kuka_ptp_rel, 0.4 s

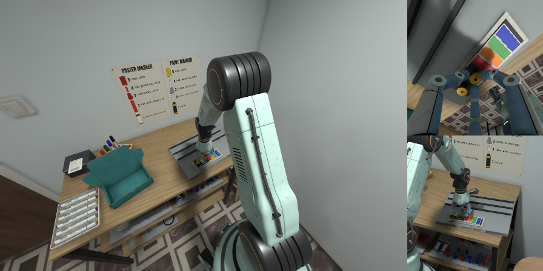R joints 19 27 115 4 32 151, 403 -143 66, -1 0 -100, -99 -12 1, 28, tips 0 -21 147, 19 11 147, -20 11 146. Torso joints 279. Base. Camera 36 159 713, 55 -45 -70, -63 -78 0

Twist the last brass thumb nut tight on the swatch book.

PTP_REL {A1 -0.13, A2 -0.25, A3 0.13, A4 -0.32, A5 0.33, A6 -50.28}
GRIP(28.7)
SET_middle({middle_x 1.0, middle_y 0.3, middle_z 0.0})
